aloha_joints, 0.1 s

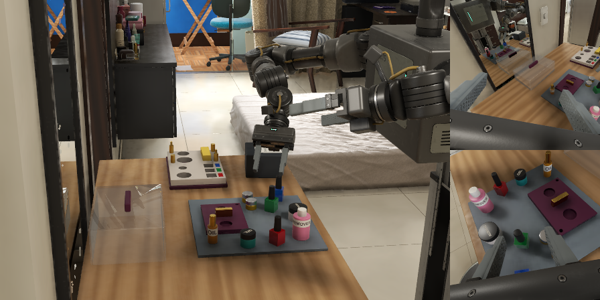R joints 73 44 -88 135 -41 -28 -87, 425 -66 956, 29 69 -67, 93 -38 2, 58. L joints 19 72 33 126 -70 17 -106, 460 394 1244, 71 -62 -32, -70 -61 -38, 110. Torso joints 743. Base. Camera 801 1455 1577, -16 -93 -34, -99 16 1
[0.326, 1.262, 0.584, 2.201, -1.220, 0.299, -1.843, 1.00, 1.269, 0.769, -1.529, 2.358, -0.723, -0.494, -1.524, 0.53, 0.743, 0.000, 0.000, 0.000]

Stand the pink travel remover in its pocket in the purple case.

[0.325, 1.261, 0.586, 2.200, -1.221, 0.300, -1.845, 1.00, 1.244, 0.580, -1.554, 2.395, -0.751, -0.743, -1.363, 0.53, 0.743, 0.000, 0.000, 0.000]
